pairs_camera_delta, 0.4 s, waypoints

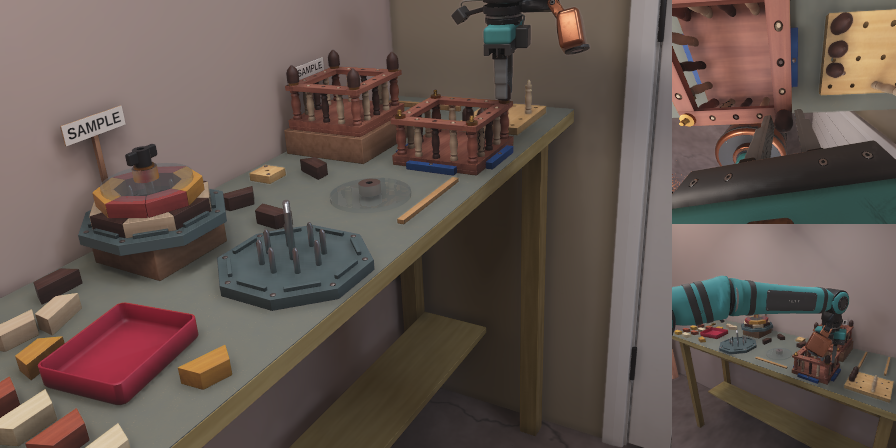R 307 -247 1345, 10 91 40, 40 -41 82, 30. Camera 1324, -9 -91 -41

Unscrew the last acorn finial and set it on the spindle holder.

position x=+0 y=-1 z=+0 rotation rx=-2.6 ry=-27.0 rz=-12.0 grip=-30
